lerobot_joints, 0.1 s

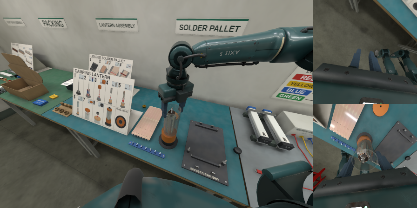R joints 119 38 -109 113 -68 82 56, 393 -132 990, -2 1 -100, 23 -97 -1, 65. L joints 141 101 -118 117 -89 104 8, 332 460 996, 17 -4 -98, -17 -98 1, 25. Torso joints 341. Base. Camera 113 -15 1279, 75 -14 -64, -18 -98 0
{"right_j1.pos": 118.9, "right_j2.pos": 38.2, "right_j3.pos": -108.6, "right_j4.pos": 113.0, "right_j5.pos": -67.9, "right_j6.pos": 81.8, "right_j7.pos": 55.9, "right_grip.pos": 59, "left_j1.pos": 141.1, "left_j2.pos": 101.1, "left_j3.pos": -118.0, "left_j4.pos": 116.9, "left_j5.pos": -88.6, "left_j6.pos": 104.1, "left_j7.pos": 8.3, "left_grip.pos": 22, "t1.pos": 341.3, "forward.pos": 0.0, "left.pos": 0.0, "turn_left.pos": 0.0}

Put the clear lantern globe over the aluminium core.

{"right_j1.pos": 117.7, "right_j2.pos": 37.3, "right_j3.pos": -108.8, "right_j4.pos": 111.6, "right_j5.pos": -67.5, "right_j6.pos": 81.8, "right_j7.pos": 55.1, "right_grip.pos": 56, "left_j1.pos": 141.2, "left_j2.pos": 101.1, "left_j3.pos": -117.9, "left_j4.pos": 117.0, "left_j5.pos": -88.6, "left_j6.pos": 104.1, "left_j7.pos": 8.3, "left_grip.pos": 22, "t1.pos": 341.3, "forward.pos": 0.1, "left.pos": 0.1, "turn_left.pos": 0.0}
